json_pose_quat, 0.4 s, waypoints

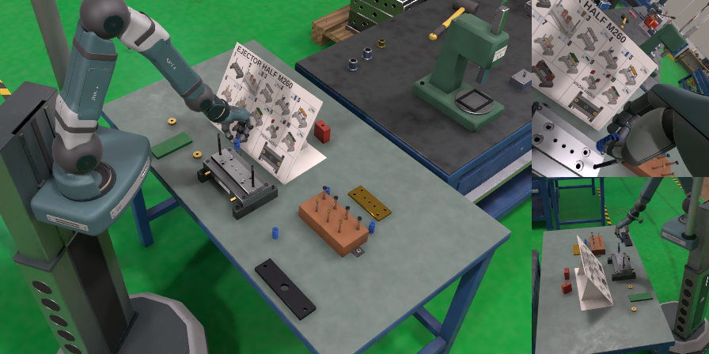R 315 355 249, -1 -1 -100, 61 79 -1, 10, tips 15 33 124, 24 57 125, 7 60 125. Base. Camera 809 -815 1411, -23 65 -72, 95 32 -1
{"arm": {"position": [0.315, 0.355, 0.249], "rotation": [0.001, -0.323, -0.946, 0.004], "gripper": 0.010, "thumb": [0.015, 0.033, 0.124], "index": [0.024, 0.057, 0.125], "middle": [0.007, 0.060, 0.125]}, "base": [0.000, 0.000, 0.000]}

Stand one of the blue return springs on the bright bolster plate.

{"arm": {"position": [0.269, 0.415, 0.216], "rotation": [0.001, -0.250, -0.968, 0.002], "gripper": 0.000, "thumb": [0.016, 0.042, 0.122], "index": [0.023, 0.053, 0.124], "middle": [0.006, 0.055, 0.123]}}
